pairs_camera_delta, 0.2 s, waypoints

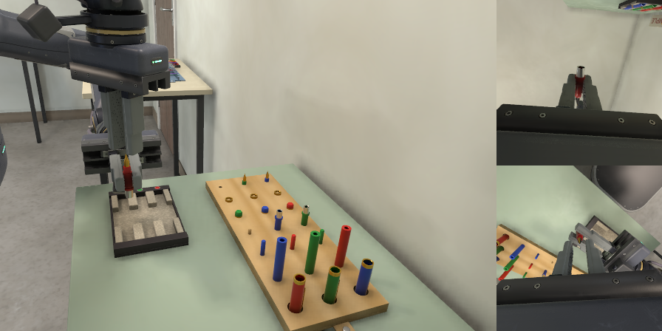R -155 -30 471, -6 90 43, -88 -25 40, 19. L -158 19 492, 35 42 -83, 93 -10 34, 10. Base. Camera 374, 6 -90 -43

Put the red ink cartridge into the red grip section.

R: position x=+15 y=-16 z=-4 rotation rx=+0.7 ry=-10.8 rz=-5.1 | L: position x=+0 y=+0 z=+0 rotation rx=-0.2 ry=-0.2 rz=+0.4 grip=-10 | base forward=+0 left=+0 turn_left=+0.0
